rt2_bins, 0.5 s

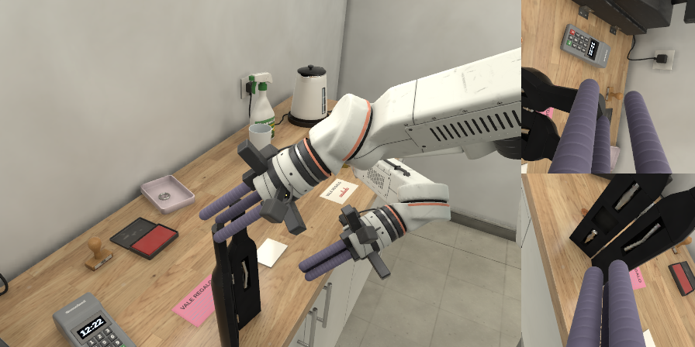R 573 -133 158, 89 1 -45, 45 -5 89, 9. L 735 -117 311, 77 -18 -61, 60 -11 79, 29. Camera 787 349 680, -21 -83 -52, -97 25 0

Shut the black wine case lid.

0 130 86 128 106 128 186 255 128 128 128 128 128 128 216
